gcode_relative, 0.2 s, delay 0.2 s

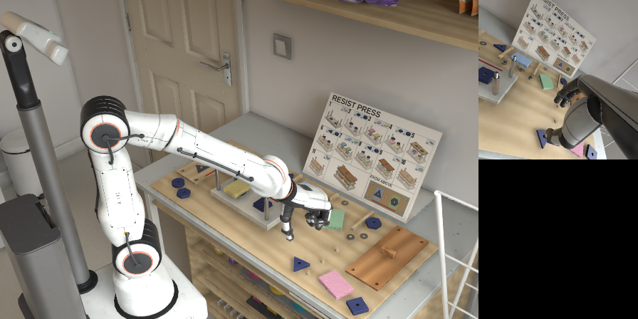R 513 -110 120, 0 1 -100, 100 -3 0, 70, tips 22 21 176, 33 112 178, 9 112 178, -14 57 94, -30 56 85. Base. Camera -289 -1033 1185, 45 69 -56, 82 -58 -5

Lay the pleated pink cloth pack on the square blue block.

G91 G1 X-2.5 Y-50.8 Z-14.4 A0.0 B0.0 C-1.0 S70.5
